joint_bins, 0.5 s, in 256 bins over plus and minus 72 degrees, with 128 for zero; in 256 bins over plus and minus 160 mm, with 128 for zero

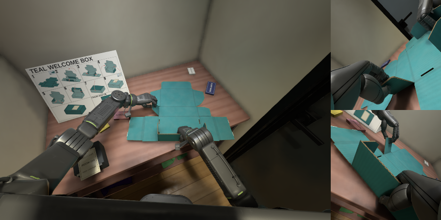R joints -1 13 -30 110 6 -69 19, 411 -56 856, -9 8 -99, 96 29 -6, 0, tips 13 36 103, 17 46 105, 3 43 105, -10 41 102, -24 42 92. L joints 37 21 -40 51 106 -51 -90, 596 97 876, 20 -40 -89, -31 84 -45, 0, tips 13 -38 100, 20 -47 103, 4 -51 104, -11 -55 102, -23 -54 92. Torso joints 844. Base. Head 3 54. Camera 126 4 1504, 58 3 -81, 5 -100 0

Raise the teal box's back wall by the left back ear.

127 127 127 120 127 136 128 0 128 128 128 128 128 128 128 128 128 128 128 128 128 128 128 136 131 108 142 103 134 146 0 129 123 123 127 133 125 128 131 127 128 128 129 128 130 128 128 128 128 128 128 128
